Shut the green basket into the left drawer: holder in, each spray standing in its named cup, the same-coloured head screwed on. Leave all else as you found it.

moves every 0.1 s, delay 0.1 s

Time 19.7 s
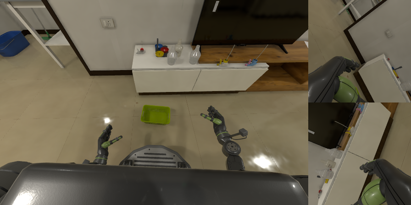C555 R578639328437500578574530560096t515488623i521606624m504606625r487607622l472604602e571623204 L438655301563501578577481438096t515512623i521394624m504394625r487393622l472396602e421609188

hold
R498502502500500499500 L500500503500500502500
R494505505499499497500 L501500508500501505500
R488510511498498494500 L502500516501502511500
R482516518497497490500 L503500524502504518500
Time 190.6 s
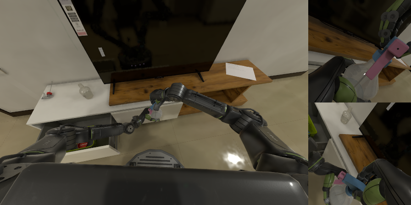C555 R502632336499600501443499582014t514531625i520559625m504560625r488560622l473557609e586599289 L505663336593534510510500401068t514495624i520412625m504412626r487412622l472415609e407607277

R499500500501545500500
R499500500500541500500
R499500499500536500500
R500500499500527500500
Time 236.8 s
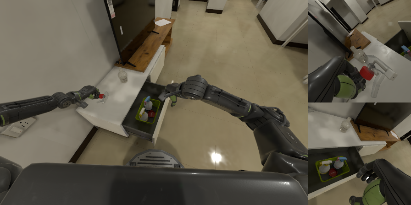C556 R521613332500600500469501595046t515516625i521577626m504577625r487577621l473580609e599588289 L409641359514595528465531412000t515457623i521449626m505451624r487452621l473451609e372557269

L546483489493500484500
L546484488492500483500r501501500
L546484489493501483500
L546485490493501484500
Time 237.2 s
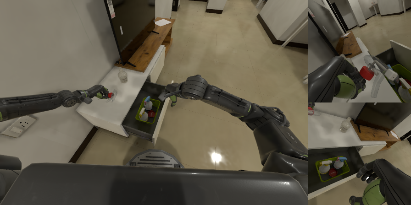C556 R521613331500600500469500595046t515516625i521577626m504577625r487577621l473580609e599588289 L427635355535592518471529409000t515457623i521449626m505451624r487452621l473451609e373553271

L547488489492501484500
R500498500500499500500 L546490489493500484500
R498495500500496500500 L547493489493500483500
R494491501500492500500 L546496488493500483500e507518509
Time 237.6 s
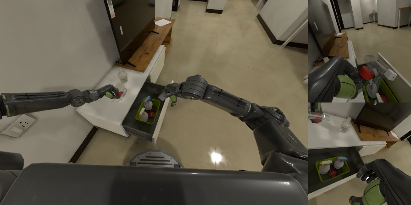C556 R521613332500600499469501595046t515516625i521577626m504577625r487577621l473580609e599588290 L447629350556582508477525406000t515457623i521449626m505450624r488451622l473451609e375554276

R490485503500485500500 L548495489493501483500
R485479505500478500500 L547497489493500484500
R482475506500473501500 L548496489493500484500
R480472506500471501500 L547497488493500483500
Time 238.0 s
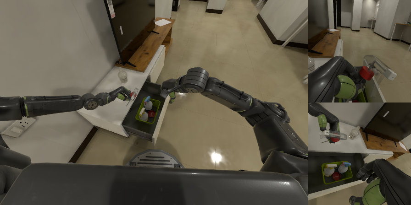C556 R515605333501600499445501583046t515516625i521577626m504577625r487578621l473580609e597582294 L471627345577564499483519403000t515457623i521449626m505450624r488451622l473451609e381564283

R479471506501470501500 L547497489493500483500e520516521
R480472506501471501500 L546498489493500484500
R484477505500476500500 L543497490494500485500
R488483503500482500500 L537498490494500487500
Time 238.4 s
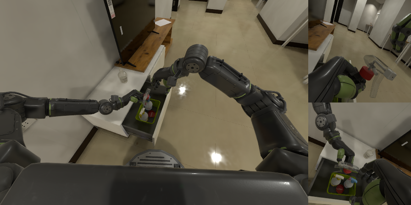C556 R507595336500600500417500556046t515516625i521577626m504577625r487578621l473580609e593577300 L490626340589544494486513402000t515457623i521449626m505450624r488451622l473451609e387570290

R492488501500488501500 L526498493496500491500
R497494500500494500500 L516498496498500494500
L508499497
R500499500
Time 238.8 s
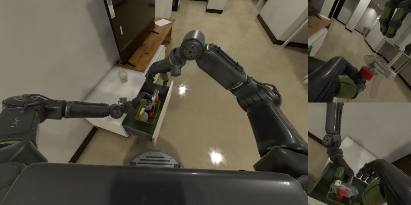C556 R503590337500600499408500538046t515516625i521577626m504577625r487578621l473580609e588574303 L502625337595530491488509401000t515457623i521449626m505450624r488451622l473451609e394577294

hold
hold
R501502499501499500500 L500499500503500499500
R500505500501498500500 L500499501505500498500
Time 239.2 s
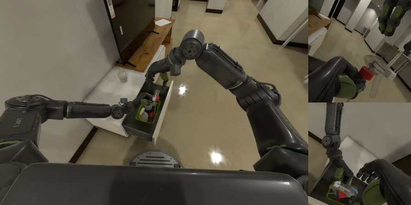C556 R503590337500600500408500538046t515516625i521577626m504577625r487578621l473580609e588574303 L503625337595529491488509401000t515457623i521449626m505450624r488451622l473451609e394578294

R499510502500496501500 L501500501507500497500
R499515502500495501500 L501500501508500496500
R499519502500495500500 L501500501507500497500
R499520502500495500500 L501500500505500498500
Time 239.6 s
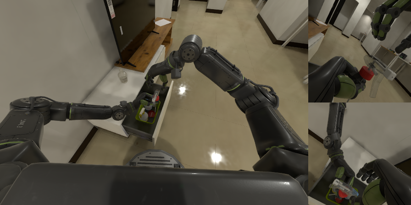C556 R502596338500600500405500532046t515516625i521577626m504577625r487578621l473580609e588577302 L503625338597525494489520403000t515457623i521449626m505450624r488451622l473451609e396581294

R499519501
R500518500500499500500
R500516499
R500513499 L500499500
